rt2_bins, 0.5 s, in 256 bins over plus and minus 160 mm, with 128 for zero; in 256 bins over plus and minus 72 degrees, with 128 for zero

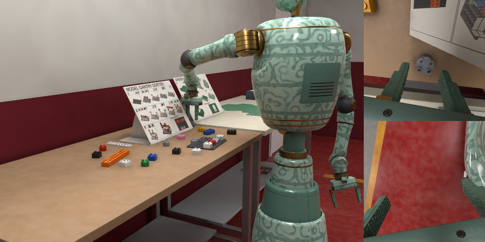R -33 -310 538, -26 -14 -96, 30 93 -21, 110. L 536 302 914, -1 0 -100, 82 57 -1, 46. Base. Camera -1440 1045 1301, 93 -32 -19, -33 -94 -1

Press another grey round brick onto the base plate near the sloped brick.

0 128 128 128 128 128 128 0 128 128 103 129 128 129 148 128 128 128
